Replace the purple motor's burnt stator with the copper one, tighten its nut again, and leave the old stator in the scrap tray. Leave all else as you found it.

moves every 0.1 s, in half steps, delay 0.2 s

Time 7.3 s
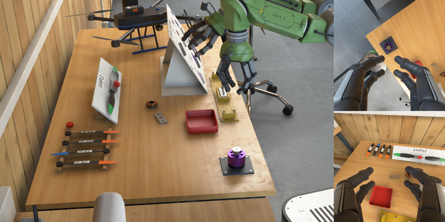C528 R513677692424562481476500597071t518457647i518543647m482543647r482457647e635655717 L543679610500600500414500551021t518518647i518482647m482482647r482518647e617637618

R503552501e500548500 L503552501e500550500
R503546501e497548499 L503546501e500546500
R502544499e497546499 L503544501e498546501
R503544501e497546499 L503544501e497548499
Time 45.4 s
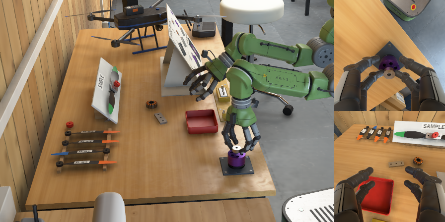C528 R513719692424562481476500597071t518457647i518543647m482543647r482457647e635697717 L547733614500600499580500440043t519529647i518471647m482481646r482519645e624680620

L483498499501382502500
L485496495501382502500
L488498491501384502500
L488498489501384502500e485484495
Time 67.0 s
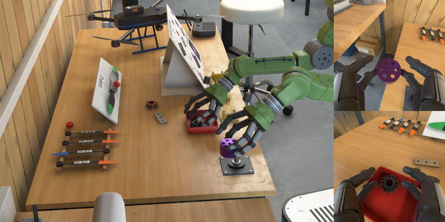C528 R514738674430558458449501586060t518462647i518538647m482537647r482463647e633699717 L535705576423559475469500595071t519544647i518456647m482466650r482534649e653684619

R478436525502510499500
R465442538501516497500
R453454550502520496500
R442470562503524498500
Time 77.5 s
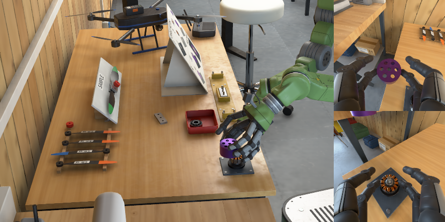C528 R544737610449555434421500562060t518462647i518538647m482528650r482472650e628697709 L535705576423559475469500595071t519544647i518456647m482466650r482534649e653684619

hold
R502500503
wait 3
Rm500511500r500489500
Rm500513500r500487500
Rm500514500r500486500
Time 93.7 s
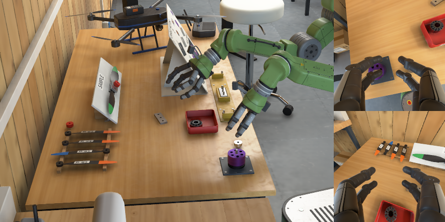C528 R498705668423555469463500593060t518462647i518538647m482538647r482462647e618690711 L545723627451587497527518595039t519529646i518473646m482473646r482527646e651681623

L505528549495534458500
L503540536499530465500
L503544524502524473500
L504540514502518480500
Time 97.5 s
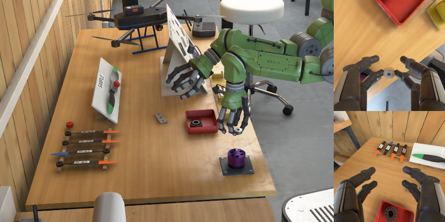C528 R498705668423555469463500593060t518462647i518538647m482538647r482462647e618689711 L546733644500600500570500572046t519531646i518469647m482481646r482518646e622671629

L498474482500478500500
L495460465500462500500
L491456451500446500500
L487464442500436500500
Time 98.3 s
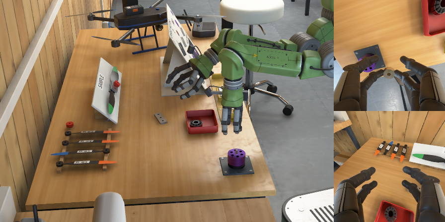C528 R498705668423555469463500593060t518462647i518538647m482538647r482462647e618689711 L543724629500600500519500598046t519531646i518469647m482481646r482518646e620665625

L498494436498430501500e492506476
L498500440498434501500e493502478
L499508446500440500500e493498481
L500516462500458500500e493502485
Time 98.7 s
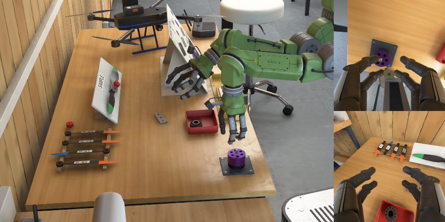C528 R498705668423555469463500593060t518462647i518538647m482538647r482462647e618689711 L541723615500600500467500594046t519531646i518469647m482481646r482518646e619664620

L501520478498476501500e497508492
L502520492498488501500e498510497
Re497500499 L503514498e499510498
L503506501
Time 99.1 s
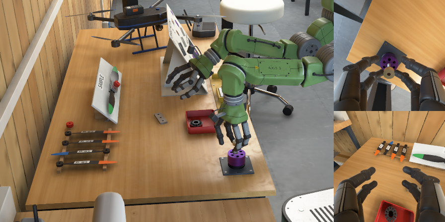C528 R498705668423555469463500593060t518462647i518538647m482538647r482462647e618689711 L541727608500600500442500582046t519531646i518469647m482481646r482518646e618664617

hold
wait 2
L500500500
hold
L500504500
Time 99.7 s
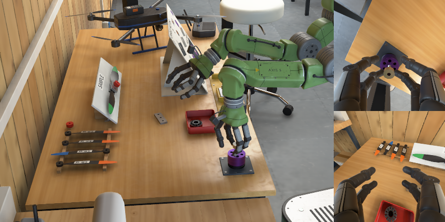C528 R498705668423555469463500593060t518462647i518538647m482538647r482462647e618689711 L541729608500600500442500581046t519531646i518469647m482481646r482518646e618665617

L501508502
L501508502
L503506501
L502504499
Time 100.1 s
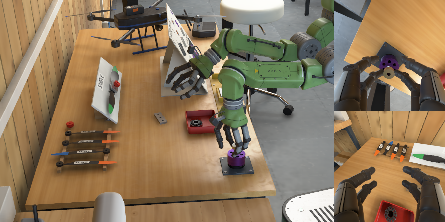C528 R498705668423555469463500593060t518462647i518538647m482538647r482462647e618689711 L541730608500600500442500581046t519531646i518469647m482481646r482518646e618666617

hold
hold
hold
L503504501500502500500
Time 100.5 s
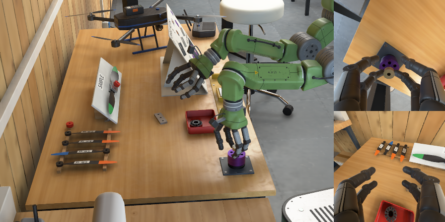C528 R498705668423555469463500593060t518462647i518538647m482538647r482462647e618689711 L541731608500600500442500581046t519531646i518469647m482481646r482518646e617666617

L501508502500510500500
L498506508500544500500
L497502514500582500500
L497500518500606500500
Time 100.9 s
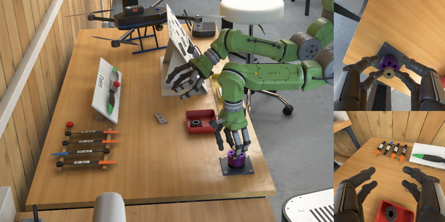C528 R498705668423555469463500593060t518462647i518538647m482538647r482462647e618689711 L541732608500600500444500583046t519531646i518469647m482481646r482518646e617667617

L501498521500614500500
L507498522501618502500
L510500520501620502500
L515500517500618500500
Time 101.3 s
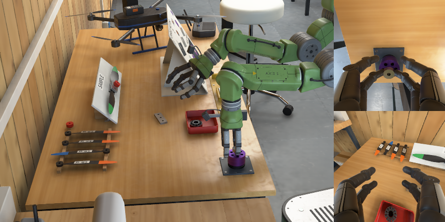C528 R498705668423555469463500593060t518462647i518538647m482538647r482462647e618689711 L540732611500600500511500599046t519531646i518469647m482481646r482518646e617669618

L517498516500618500500
L519500512500620500500
L520500506500620500500
L523498502499620498500
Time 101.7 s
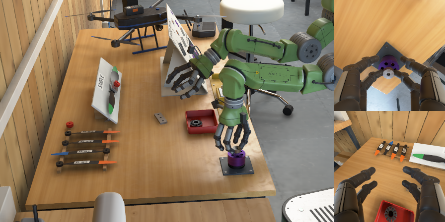C528 R498705668423555469463500593060t518462647i518538647m482538647r482462647e618689711 L542733615499600500583501555046t519531646i518469647m482480646r482517645e620673620

L522498498499618498500
L521500492499618498500
L519500488501618497500
L517498485499620498500
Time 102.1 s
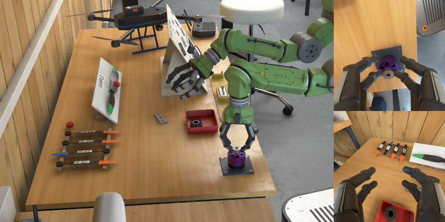C528 R498705668423555469463500593060t518462647i518538647m482538647r482462647e618689711 L546733615499600500596500471046t519531646i518469647m482480646r482517645e624677620

L513498483500620500500
L507500481500620500500
L504500481500618500500
L500498481499618498500
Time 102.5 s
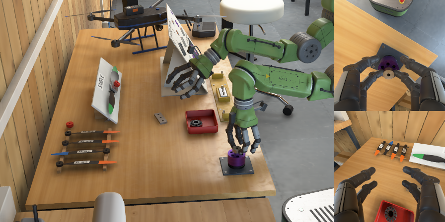C528 R498705668423555469463500593060t518462647i518538647m482538647r482462647e618689711 L549733612500600500539500408046t519531646i518469647m482480646r482517645e626681619

L496500482499618498500
L490500485498620501500
L490498487498620501500
L485498491500620500500
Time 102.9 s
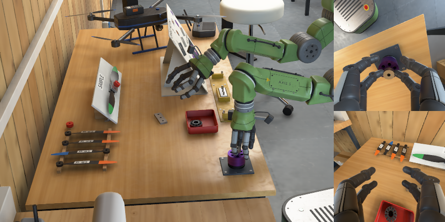C528 R498705668423555469463500593060t518462647i518538647m482538647r482462647e618689711 L549733608500600500455500411046t519531646i518469647m482481646r482518645e624684617

L482500494500620500500
L483498499500618500500
L483498503501616502500
L485500507501608502500
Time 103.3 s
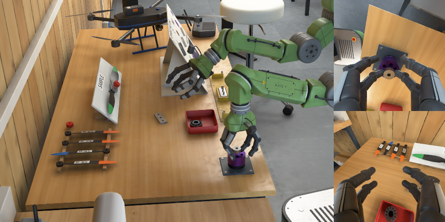C528 R498705668423555469463500593060t518462647i518538647m482538647r482462647e618689711 L546733606501600500403501478046t519531646i518469647m482481646r482518646e620686616

L488498507498590501500
L494498506498554501500
hold
hold
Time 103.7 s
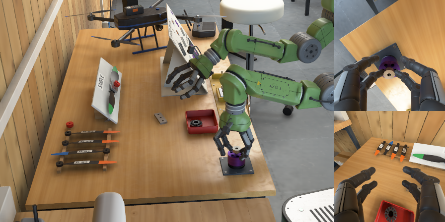C528 R498705668423555469463500593060t518462647i518538647m482538647r482462647e618689711 L542733606500600500414500552046t519531646i518469647m482481646r482518646e617687616

hold
Lm500505498r500494498
L503500501500494500500m500500501r500499500
L509500499500464500500t500501500i500499500m500499500r500501500
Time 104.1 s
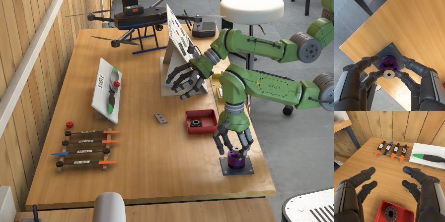C528 R498705668423555469463500593060t518462647i518538647m482538647r482462647e618689711 L542733606500600500419500559046t519531646i518469647m482481646r482518646e616688616

L514498496500428500500t500499500i500501500
L518498496500402500500t500498500
L521498496500388500500t500497500
L523500500500380500500i500501500
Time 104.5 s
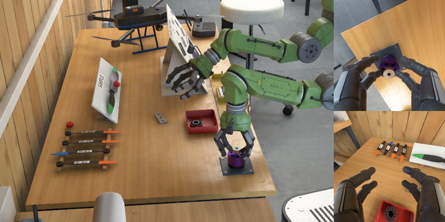C528 R498705668423555469463500593060t518462647i518538647m482538647r482462647e618689711 L543733606500600500404500527045t519531646i518469647m482479646r482520646e618687616

L522500505500380500500
L520498509500380500500r500498499
L516498514500380500500r500497499
L513498518500380500500
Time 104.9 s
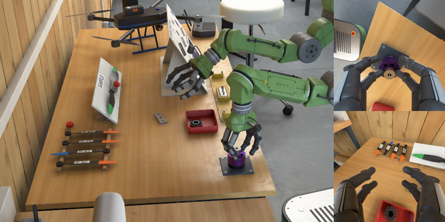C528 R498705668423555469463500593060t518462647i518538647m482538647r482462647e618689711 L548733606500600500417500444042t519528646i518470647m482479646r482521646e622685617

L510500520500380500500r500497500
L504500521502380499500e501488506
L501498521502380499500
L496498519500380500500
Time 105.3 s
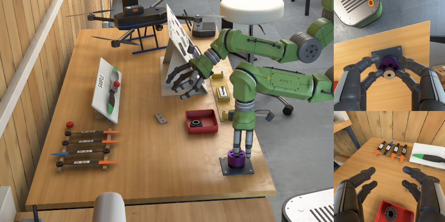C528 R498705668423555469463500593060t518462647i518538647m482538647r482462647e618689711 L550733610500600499491499400042t519528646i518471647m482479646r482520646e626682618

L493498519500378500500
L488498515501378502500r500497499
L486498511501380502500
L484498508500380500500m500502500r500498499
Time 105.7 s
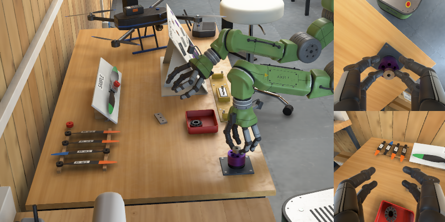C528 R498705668423555469463500593060t518462647i518538647m482538647r482462647e618689711 L548733614500600500571500430042t519528646i518471647m482479646r482519646e625678619

L482498504500380500500
L483498499500380500500m500503499e480484498
L484498493499380503500
L485498491499378503500m500503499
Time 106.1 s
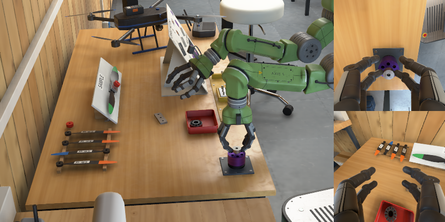C528 R498705668423555469463500593060t518462647i518538647m482538647r482462647e618689711 L544733615501600500599499510042t519528646i518471647m482479646r482519646e622673620

L488498489500378500500r500499499
L492498484500380500500m500504499
L494498483500380500500e491490494
L498498482499380503500e496498493
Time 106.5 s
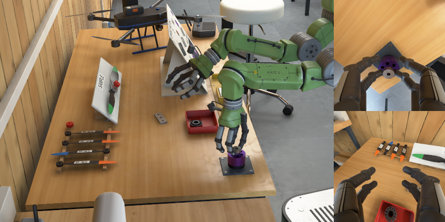C528 R498705668423555469463500593060t518462647i518538647m482538647r482462647e618690711 L541733613501600500554500584042t519528646i518471647m482479646r482519645e618669619

L503498482498382501500m500504499r500498500e500504493
Re497500499 L507498484500392500500e501506494
L509500488500408500500
L505500492500444500500
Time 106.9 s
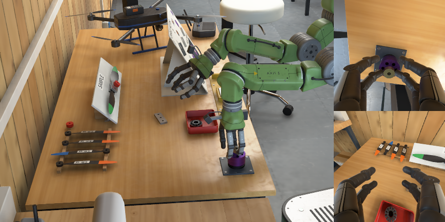C528 R498705668423555469463500593060t518462647i518538647m482538647r482462647e618690711 L541733609500600500472500596042t519528646i518471647m482480646r482520645e617667618

Lm500503499
Lr500497500
L503498501
Lr500496499
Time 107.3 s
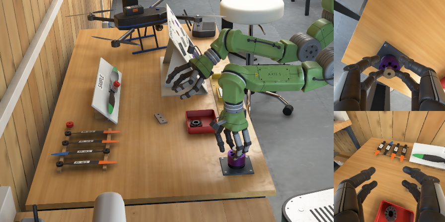C528 R498705668423555469463500593060t518462647i518538647m482538647r482462647e618690711 L541733608500600500441500581042t519528646i518471647m482481646r482520646e618667617

Lm500506501r500493501
Lm500512497r500487496
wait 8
L499498506498536501500
L497498511498576501500
L498498515500602500500
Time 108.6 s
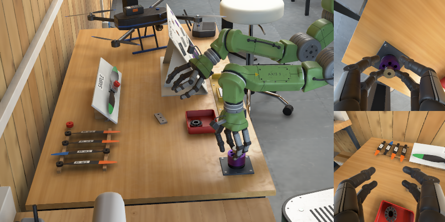C528 R498705668423555469463500593060t518462647i518538647m482538647r482462647e618690711 L541733608500600500442500581042t519528646i518471647m482482646r482519647e618667617

L501500516502614499500
L504500518500620500500
L509498518500620500500
L512498516500620500500
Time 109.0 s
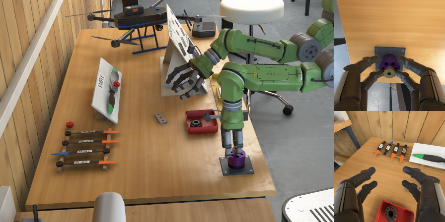C528 R498705668423555469463500593060t518462647i518538647m482538647r482462647e618690711 L541733611500600500505500600042t519528646i518471647m482482646r482519647e617669618

L515500512502620499500
L518500510502620499500
L519500507500620500500
L521500503500620500500
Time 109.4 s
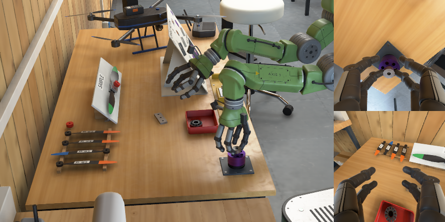C528 R498705668423555469463500593060t518462647i518538647m482538647r482462647e618690711 L542733614500600500581500559042t519528646i518471647m482481647r482519646e620673619

L521498499500620500500
L518500496499622498500
L519500493499620498500
L517498489499620498500
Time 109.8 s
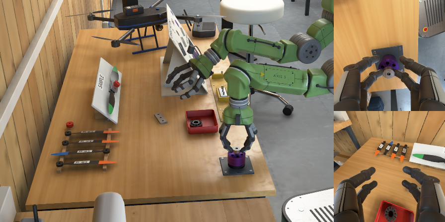C528 R498705668423555469463500593060t518462647i518538647m482538647r482462647e618690711 L546733614499600500597501475042t519528646i518471647m482481647r482518646e623677620

L512498485499620498500
L508500483499620498500
L506498482500620500500
L501498483500620500500
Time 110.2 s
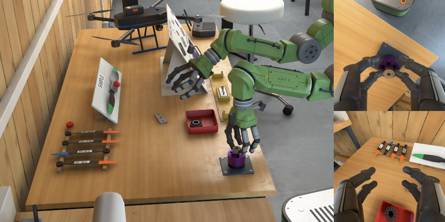C528 R498705668423555469463500593060t518462647i518538647m482538647r482462647e618690711 L549733612500600500542500409042t519528646i518471647m482481646r482518646e625681619

L498500485499622498500
L493500485497622499500
L492498486498620501500
L489498490500620500500
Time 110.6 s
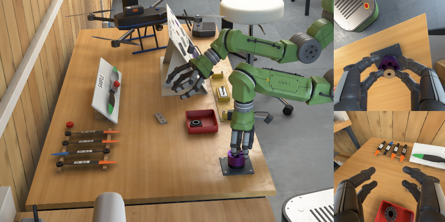C528 R498705668423555469463500593060t518462647i518538647m482538647r482462647e618690711 L549733609500600500457500410042t519528646i518471647m482482646r482519646e624684618

L486500492500620500500
L485500498498622501500
L485498502498618501500
L486498504500608500500
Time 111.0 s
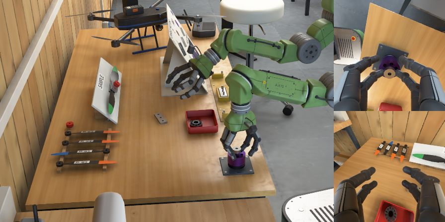C528 R498705668423555469463500593060t518462647i518538647m482538647r482462647e618690711 L546733606500600500403500477042t519528646i518471647m482482646r482520646e621687616

L490498506500590500500
L496498505498556501500
hold
hold
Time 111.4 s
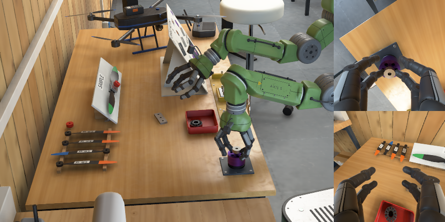C528 R498705668423555469463500593060t518462647i518538647m482538647r482462647e618690711 L543733607500600500414500552042t519528646i518471647m482482646r482520646e617688616

hold
Lm500505498r500494498
L503500501500492500500m500501500r500499500
L508500497500462500500t500501500i500499500m500499500r500501500
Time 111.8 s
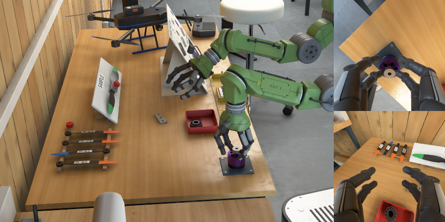C528 R498705668423555469463500593060t518462647i518538647m482538647r482462647e618690711 L542733607499600499420500560042t519528646i518471647m482482646r482520646e617689617

L512498497500428500500t500502500i500498500m500499500r500502500
L517498497501400502500t500503500i500497500m500498500r500502500
L518498498501386502500t500501500i500499500
L520500502500380500500t500498500i500502500
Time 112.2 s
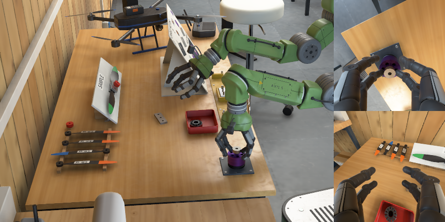C528 R498705668423555469463500593060t518462647i518538647m482538647r482462647e618690711 L544733606500600499404500528044t519530646i518469647m482480647r482522647e618688616

L519500504502380499500
L517498508500380500500m500495500r500505500
L515498512500380500500m500492500r500506500
L511498517500380500500
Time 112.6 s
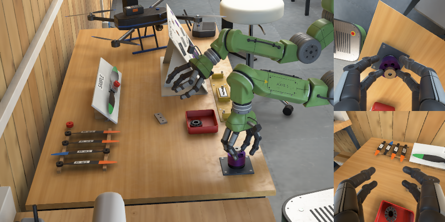C528 R498705668423555469463500593060t518462647i518538647m482538647r482462647e618690711 L548733607499600500417499444042t519529646i518470647m482479647r482523647e623686617

L508498516501380502500
L503498517501378502500t500501500
L502500518503380501500e499488506
L497498518502380499500
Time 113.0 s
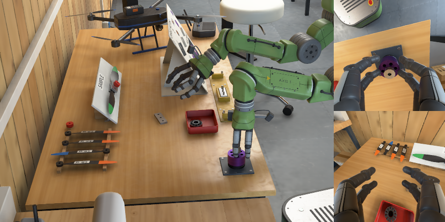C528 R498705668423555469463500593060t518462647i518538647m482538647r482462647e618690711 L549733610499600499490499400041t519528646i518471647m482472647r482529647e626682618

L493500516500380500500
L490498514501380502500
L487498510501378502500
L485498507501378502500
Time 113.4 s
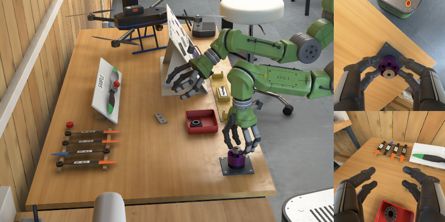C528 R498705668423555469463500593060t518462647i518538647m482538647r482462647e618690711 L548733614500600499571500430042t519529646i518471647m482471647r482529647e625679619

L483498503501380502500
L483498499501380502500
L483498496500380500500e482482497
L486498492500380500500e483488496
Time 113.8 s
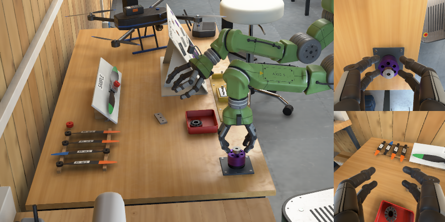C528 R498705668423555469463500593060t518462647i518538647m482538647r482462647e618690711 L545733615500600500599500511042t519529646i518471647m482471647r482529647e622673620

Re499500498 L488498489501380502500e487484494
L492498484499380503500
L497498483501380502500e491492494
L498498482501380502500e494500494
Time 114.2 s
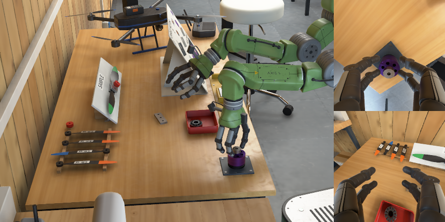C528 R498705668423555469463500593060t518462647i518538647m482538647r482462647e618690711 L541733613500600500555500584042t519529646i518471647m482471647r482529647e619669619

L501498483500382500500e496502493
L505498485500392500500e500500496
L507498489498410501500e502500496
L505498492498446501500e503498498
